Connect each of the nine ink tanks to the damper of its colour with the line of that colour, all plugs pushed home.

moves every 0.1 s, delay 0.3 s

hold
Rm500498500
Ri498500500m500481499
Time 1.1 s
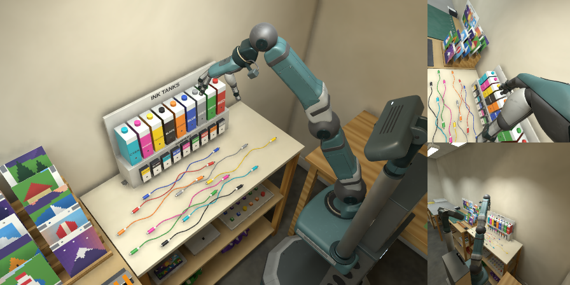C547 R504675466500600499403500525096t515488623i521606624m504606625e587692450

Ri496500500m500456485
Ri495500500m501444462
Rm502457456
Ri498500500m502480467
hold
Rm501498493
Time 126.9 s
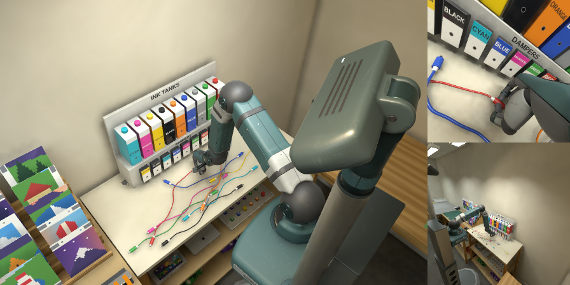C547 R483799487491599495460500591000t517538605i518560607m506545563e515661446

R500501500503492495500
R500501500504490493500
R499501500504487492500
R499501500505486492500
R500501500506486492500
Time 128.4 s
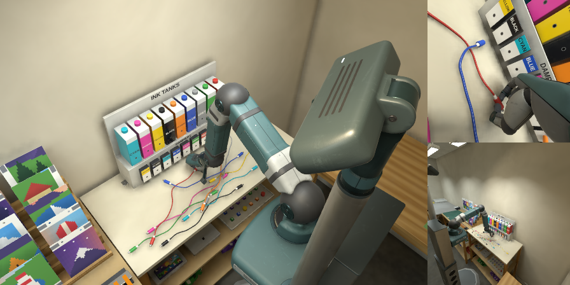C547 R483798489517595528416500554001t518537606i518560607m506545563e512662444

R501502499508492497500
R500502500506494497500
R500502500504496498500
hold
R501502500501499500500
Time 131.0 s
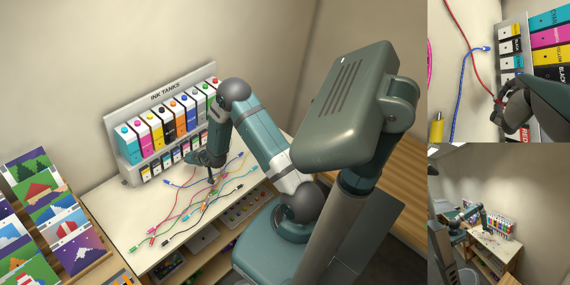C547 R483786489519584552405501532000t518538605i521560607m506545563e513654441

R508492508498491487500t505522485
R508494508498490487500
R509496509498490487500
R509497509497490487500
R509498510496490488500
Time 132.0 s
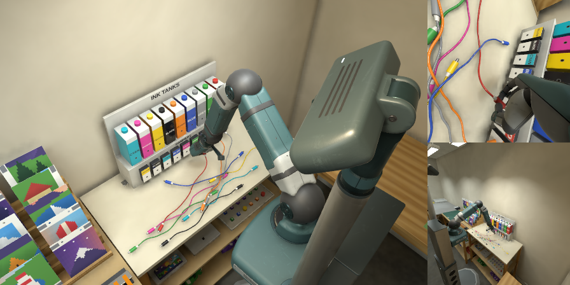C547 R492779498536576554410544498000t516539605i519560607m506545562e519646439

R509504510494488490500
R508504511494488491500
R507505512494488492500
R506506512494488492500
R504508513494488493500
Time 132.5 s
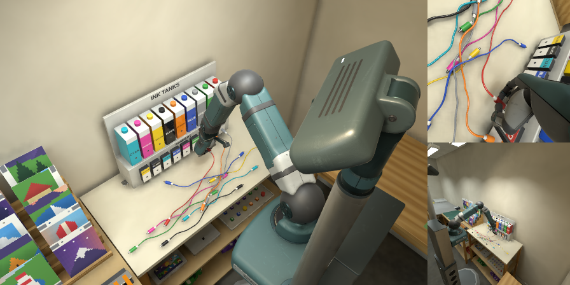C547 R497780503537574556424559473000t516539605i519560607m506545562e521649442

R502508514494489494500
R499508514495491496500
R496508514497493497500
R495507512
R495504509500498499500
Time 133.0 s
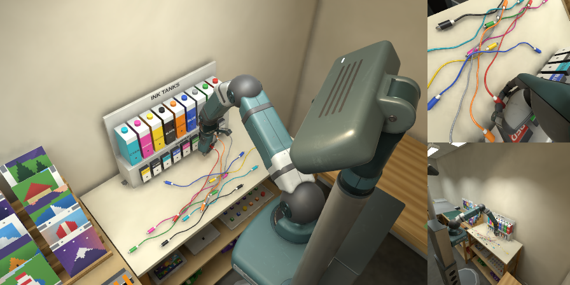C547 R499784510535575555441564450000t516539605i519560607m506545562e521658447

R496502505500499500500
hold
Rt506522485i505477482
hold
hold
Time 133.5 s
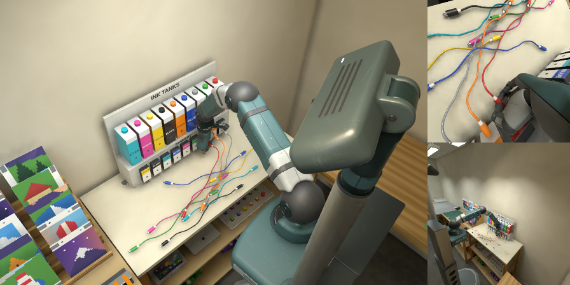C547 R497787515533576556447564444000t516539605i519560607m506545562e520665450

hold
hold
hold
hold
hold
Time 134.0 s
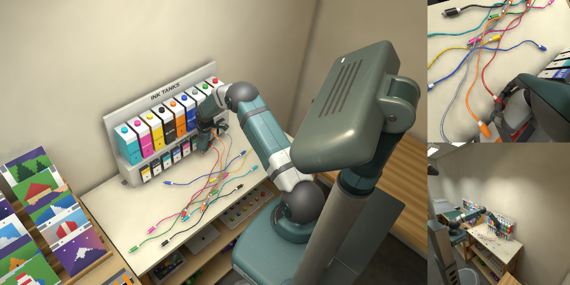C547 R497787516533576556447564444000t518539605i518560607m506545562e520665450

R499502503501499500500
R498503506502499501500
R497503506
R496501506
R497500504
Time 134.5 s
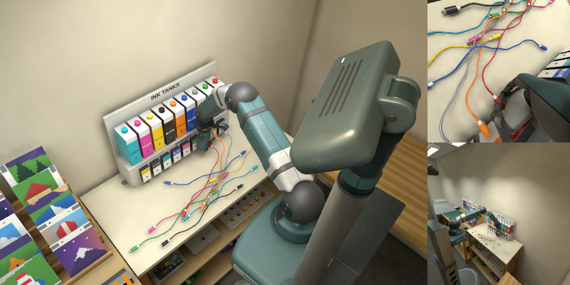C547 R496788516533576556447564444000t519539605i518560607m506545562e520665450

R498499502
R498498502
R498498502
R499497502
hold
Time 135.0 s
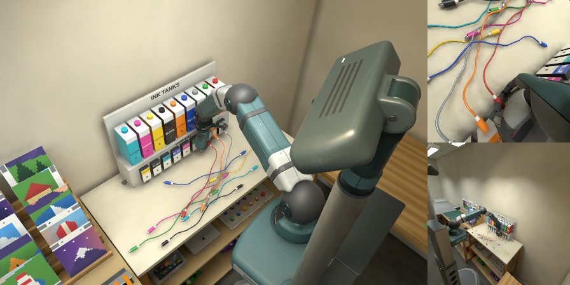C547 R495788518532576557447564445000t519539605i518559607m506545562e519667451

R500497501
R499496501
R499497502
R499499503
R497499503501499500500
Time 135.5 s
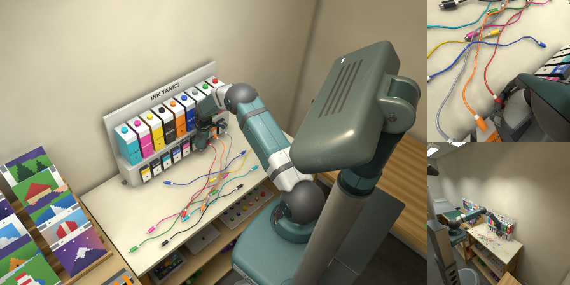C547 R495787518532576557447564445000t519539605i518560607m506545562e519667451

R496499503502498501500t503522486
R496498504502498501500
R497497505502498500500
R497497506502498500500
R496497506
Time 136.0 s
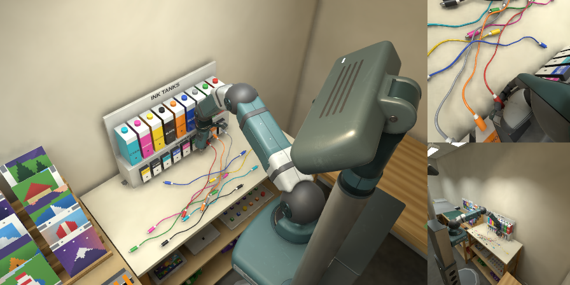C547 R494787519531575559448565445000t520539605i518560607m506545562e519667451

R496497506501499501500
hold
hold
Rt501521487
Rt500516491i504481487
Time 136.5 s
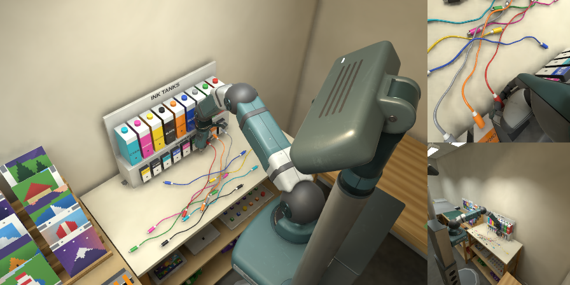C547 R494787520529574561450566444000t521540605i518560607m506545562e519667450

R499499501500500500500t500506497i501493496
R500500500t500499500i500501500
R500501500t500498500i499502500
R501501499i500501500
R503502495501502501500
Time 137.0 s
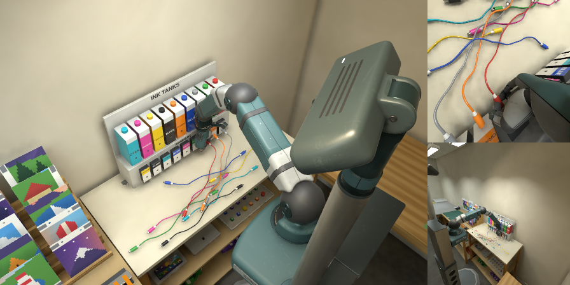C547 R494787519528574561450566444000t520539605i518560607m506545562e519666450

R506502490502504502500
R507501488503505503500
R507501488503505503500
R504502492
Rt499498500m500499504
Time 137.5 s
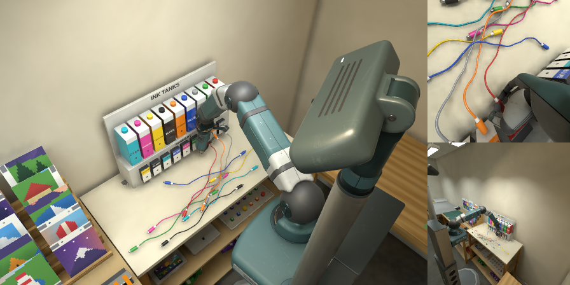C547 R496788517529573562446566447003t520536605i518562607m506545562e520664450

R500500500500500500500t499496500m500499506
Rt498496501
Rt498503501i500496501m500499509
Rt498504501
Ri500496500m500500505
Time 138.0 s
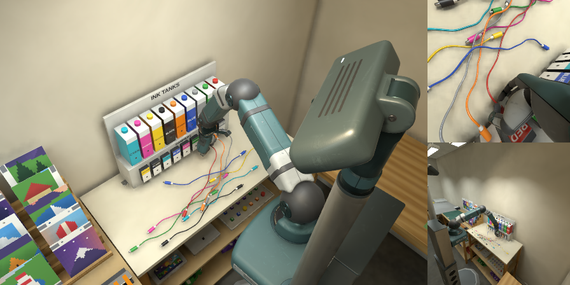C547 R497788514530572562443566451004t519534605i518562607m506544567e520661449

Rt500502500i501495500
Ri501495500
Rt500496500i500495500
Rt500497500
Rt500501498i500497498m500500499
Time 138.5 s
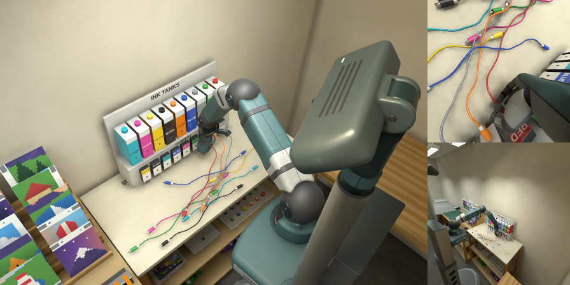C547 R497788514530572562443566451000t517537606i518558608m506543574e520661449

Rt501504498i501497498m500500497
hold
Rt501504498i501497498m500500497
Rm500500497
Rt500505498i500496498m500500497
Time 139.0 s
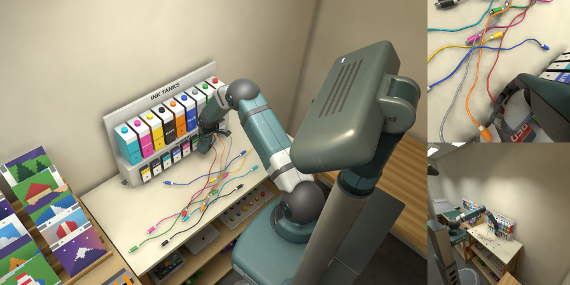C547 R497788514530572562443566451000t518536606i519553608m506544572e520661449

Rm500500497
Rm500500497
Rt500506497i501495497m500500497
R500498501t501508496i502493496m500500497
R499496501t501509496i502492496
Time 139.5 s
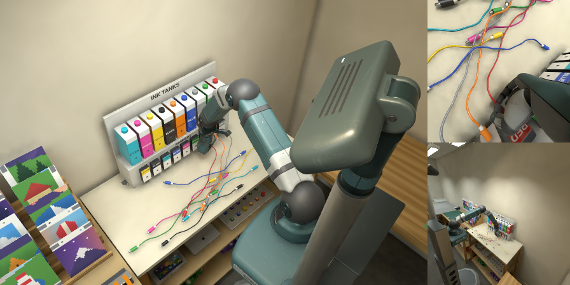C547 R497788514530572562443566451000t518537606i519553608m507544568e520661449

R497496503m500501498
R496498504t500509496i500491495
R495499506t500510495i499491494
R493499507i499490494
R492499508t500511494m500500501
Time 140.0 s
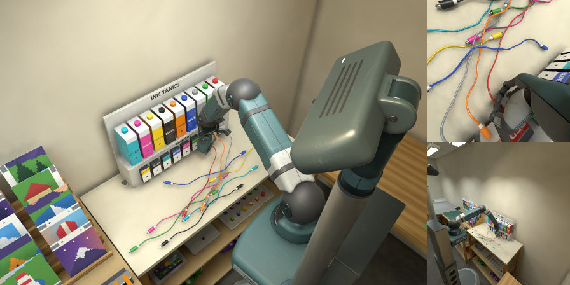C547 R497787514530573562443566451000t519538606i522553608m507544564e520661449

R492499508i500489493
R492498509t500512493
R491498510t500513493i501488492
R491498510
Rt499514493i503486491m500500499
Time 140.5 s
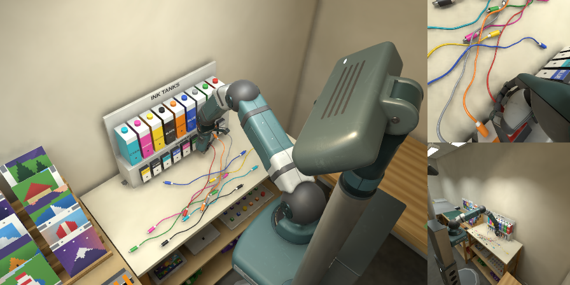C547 R495787516530573561443566450000t520538606i520553608m507545565e520663449

hold
Rt499515492i503486490
R492498509
R497499504t498509495i502492493m500500502
R502500499t497498500i499504497m500500506
R502500498t496490501i498513499m500501507
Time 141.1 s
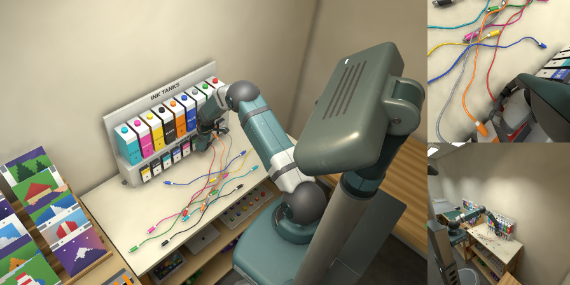C547 R495787516530573561443565450000t521538605i519553609m507545564e519663449

R502500499t497488502i498514500m500500506
Rt498489501
R500499499t499495500i499504500
R498492494t500499500m500499503
R495484488500500501500t500501500
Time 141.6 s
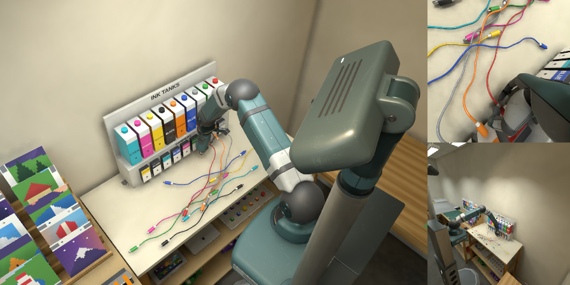C547 R496787515530572562443566451012t517529607i517565608m507545571e520662449

R490479480501503502500
R486477473501507504500
R484480469500510505500
R482484466500513506500
R482489467500515507500
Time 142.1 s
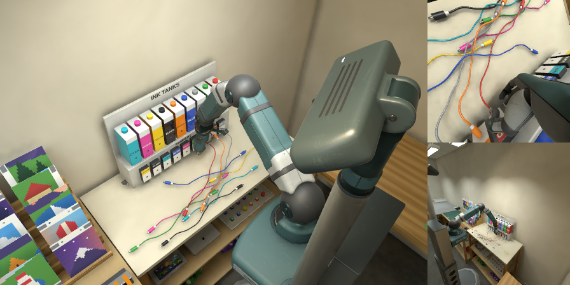C547 R493780509530573562440565453014t517527607i517567607m507544574e519655445

R482492468499516508500
R483495469499515508500
R483497470499515508500
R483498470498515509500
R483499470498515509500
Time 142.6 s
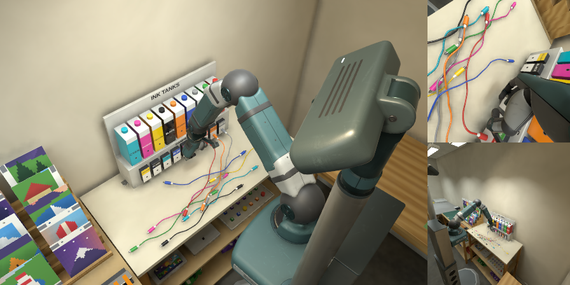C547 R484773491535577553422556472014t517527607i517567607m507544574e516643435

R484500470497515509500
R484501471497515509500
R484502471497515510500
R484502471496514510500
R484503470496514509500
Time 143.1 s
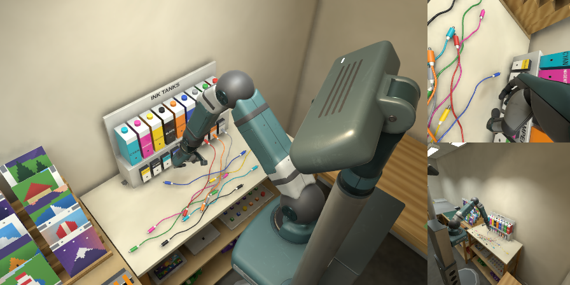C547 R475773474535585540409541495014t517527607i517567607m507544574e512639427

R485503471495514510500
R485504472495514510500
R484505471495513510500
R484506471494513510500
R485506472493513510500
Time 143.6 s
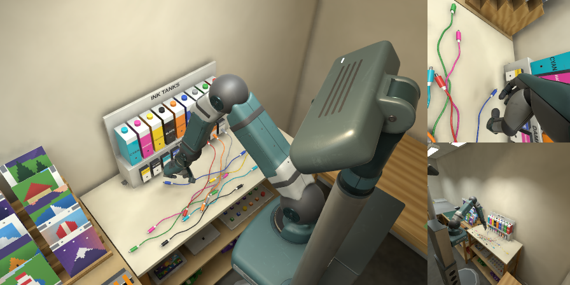C547 R466774458528593524405524518014t517527607i517567607m507544574e508637421

R486507471493513510500
R485507471493512510500
R485508472492512510500
R485509472492512510500
R486510472491512510500
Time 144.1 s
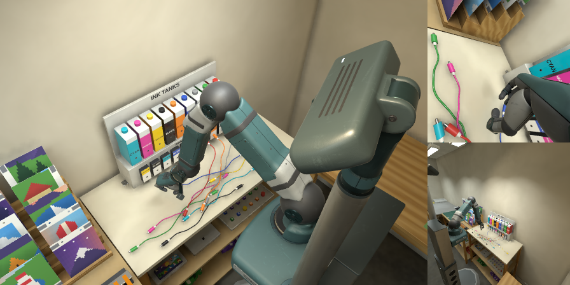C547 R458778442513599508409509539014t517527607i517567607m507544574e502639416

R486511473491511510500
R487514473491510509500
R487515475491509509500
R489515480492508507500
R493514485494506505500
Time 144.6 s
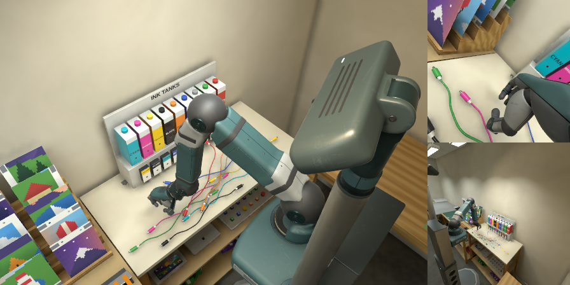C547 R449784427494599491418501558014t517527607i517567607m507544574e494644411

R496512491497503503500
R497510495499501502500
R499506498499501501500
hold
hold
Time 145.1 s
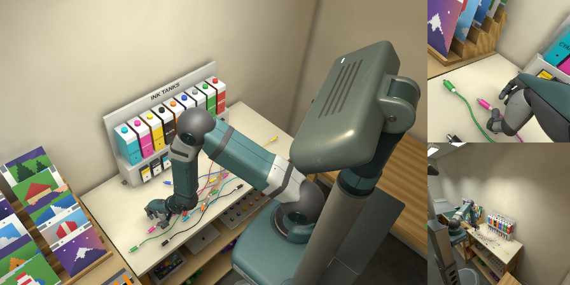C547 R445791419483597481425500566014t517527607i517567607m507544574e487653408

R497506496500499500500
R495513493500497500500
R494515493
R495513494500498500500
R497509496
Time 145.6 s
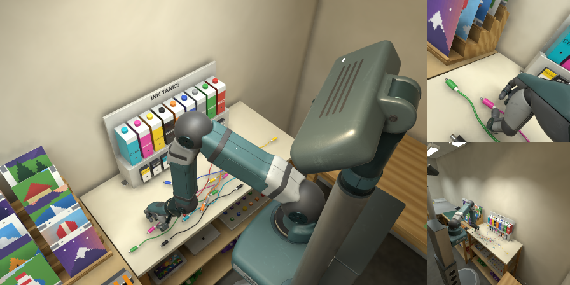C547 R444793418483597480425500567014t517527607i517567607m507544574e485656408

R498506498
R499503499
hold
hold
Rt502504500i501495500
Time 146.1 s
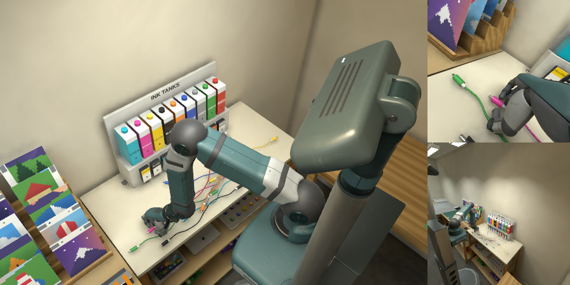C547 R442799415483597480423500564014t516527606i517567607m507544574e482661407

hold
hold
Ri500495501
Rt500503501
Rt500499500i500495500
Rt500497500i501495500
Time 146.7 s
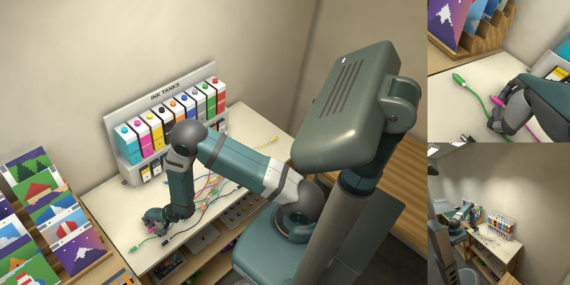C547 R442799415484597480423500564010t517529606i518563607m507544574e482661407

Ri501495500
Ri500495500
Ri500495500
Ri500498500
Rt500503500i501498499m500500499
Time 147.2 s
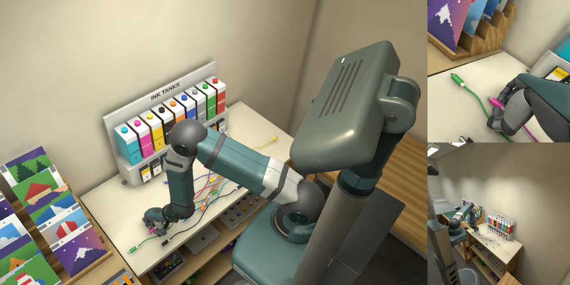C547 R441799415483597480423500564006t518529606i519557608m507544574e482661407

Rt500507498i501495497m500500497
Rt500509497i501493495
R500502500t500508497i501492496m500500497
Rt500507497i502491496m500500497
Rt500507497m500500497
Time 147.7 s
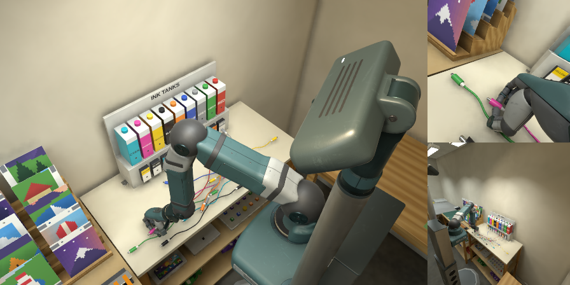C547 R441799415483597480423500564004t518530606i519554607m507544573e482661407

Ri502490495m500500497
hold
Rm500500497
hold
Ri495491495m500500497
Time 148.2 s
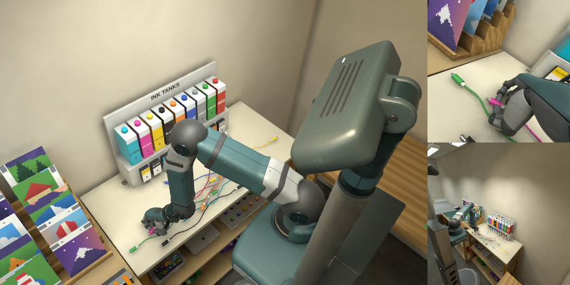C547 R442799415483597480423500564001t518534606i523555609m507544569e482661407

hold
Rm500501498
R501502500
R501499500
R501496500i502489494m500501499
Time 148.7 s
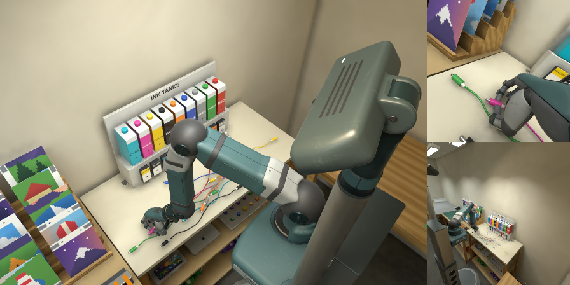C547 R441799415483597480423500564000t517534606i520555609m507544565e482661407

R500492500t501504497i502490494
R500491500t500502498i501492495
Rt500501499i501493496
hold
R500500500t499501498m500499500
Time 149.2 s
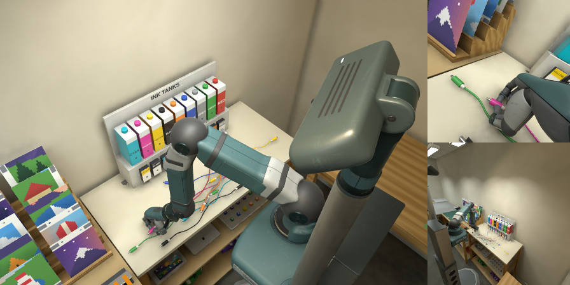C547 R441798415483597480423500564002t518534606i519555609m507545563e483659406

hold
R502497497501499500500t499503497i502491495
R505493492501497499500t500504498
R507488486501495499500
R508483480502493499500
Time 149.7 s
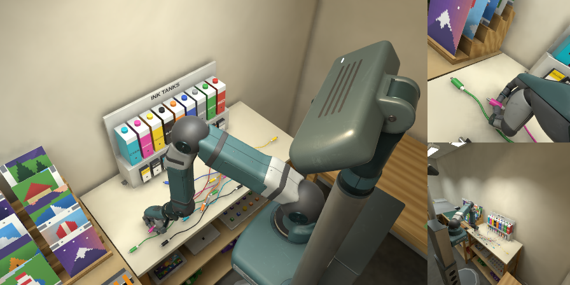C547 R441796415483597480423500564003t517533606i519555609m507545563e484658406

R507479476502492498500
R505476472502491498500
R500473470501491499500t499504497i501491494
R494472469501491499500i501491495
R487473468500491500500t499503497
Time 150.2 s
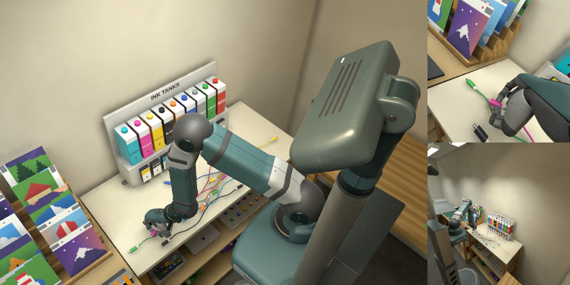C547 R445788407487597482417500556002t517533607i519555609m507545563e486650401

R481476467500491500500
R478477467500492500500t500504497i502490494
R477476467499492500500t500505497i502489493
R478472471499493500500t500506496i502488492
R482467477500495500500t501508495i502487491
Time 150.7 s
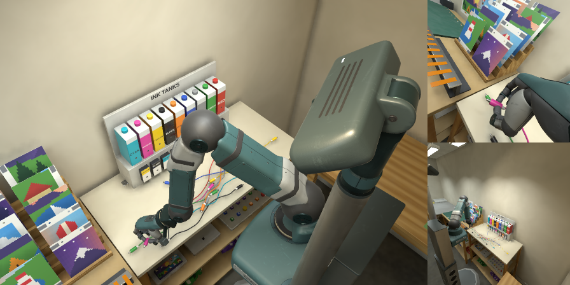C547 R441774391491598482409500541002t516533606i519555609m507545563e492637389

R486461485500497500500t501507495i498490494m500501500
R489458494t501503497i498493496m500501499
R490457500
R490458505500501500500t502502498i496494497
R491462507i500492495
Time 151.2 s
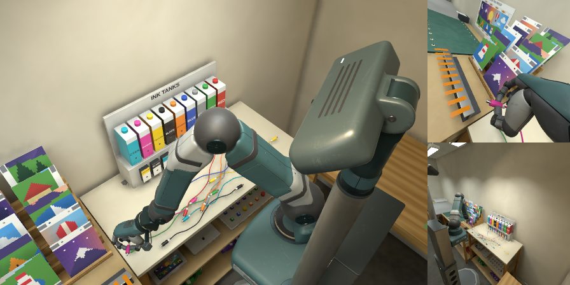C547 R430757378494598481405500531000t515534606i522554608m507545563e501628381

R492467507500502500500
R494475506
R496483505500501500500
R497490504
R498495502
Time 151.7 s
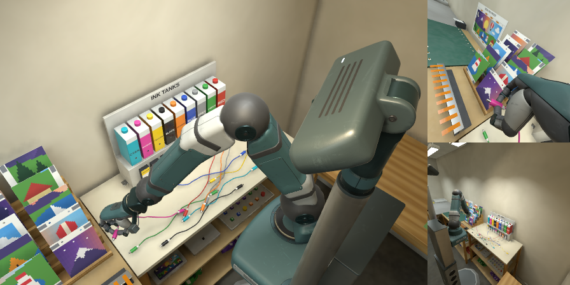C547 R425736380493598480405500532002t516534607i518555609m507546562e515618381

hold
hold
hold
hold
R503498504500501500500
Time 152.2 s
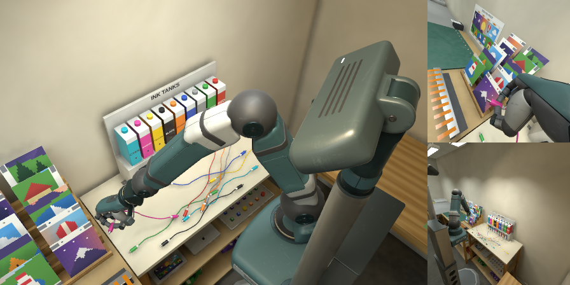C547 R424730381493598481406500533002t516534607i518555609m507546562e517617381

R507495507500502500500
R510493511500503500500
R512490514500503500500
R514489516500504500500
R515488518500504500500
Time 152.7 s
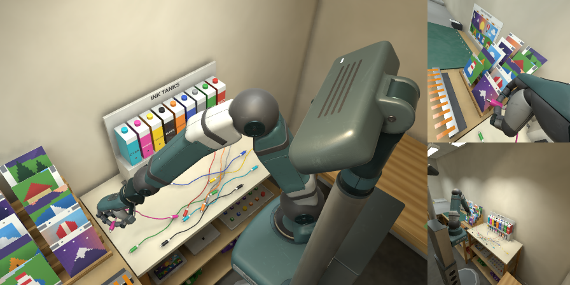C547 R425730383493598481406500534002t516534607i518555609m507546562e519616381

R516488519500504500500
R517489519500505499500
R517490519500505499500
R516489519500505500500
R517490519500505500500
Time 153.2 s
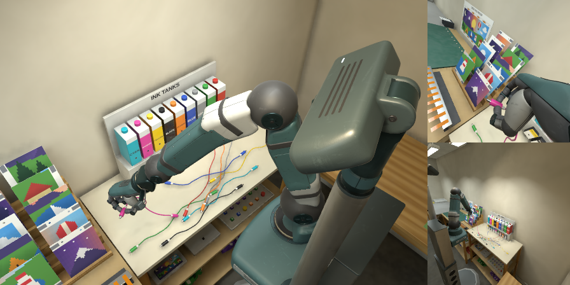C547 R432724391491598481409499541002t516534607i518555609m507546562e528612383

R517490519500505500500
R517491519501505500500
R517491519501505500500
R517492518500505499500
R516492517500505499500
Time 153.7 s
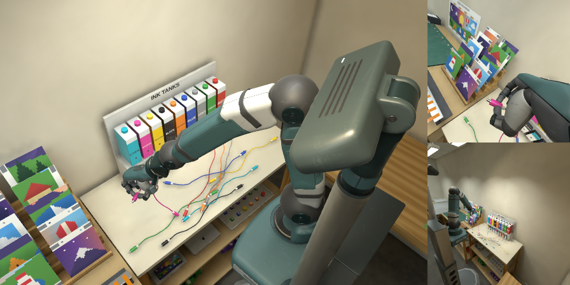C547 R442718401489598482413500550002t516534607i518555609m507546562e538610383

R513494514500504500500
R510494513500504500500
R506487519500505500500
R503479525500506500500
R501475528500506499500
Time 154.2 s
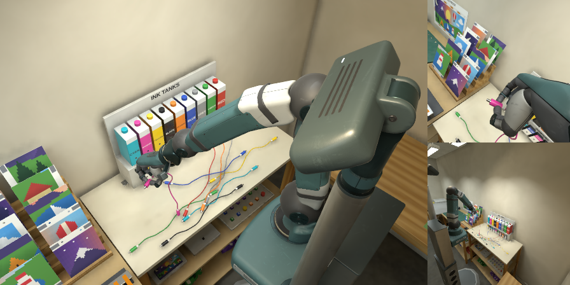C547 R450714409488598483418500557002t516534607i518555609m507546562e547608382

R501476529500506499500
R501480531501507500500
R502485536501508500500
R503490544500509500500
R503494553500511500500t500503497i502490494m500500501
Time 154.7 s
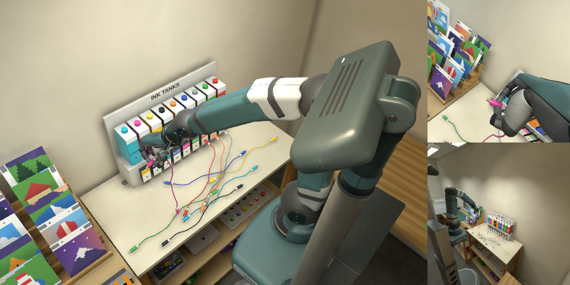C547 R452704420487598484424501565002t516534607i518555609m507546562e551608381

R504498556501511500500t500505496i502489493
R505500555501510500500t501506496i503488492
R505504548501509500500t501507495i502487492
R505509540501507500500t502509495
R505513534501506500500t502510494i503485491
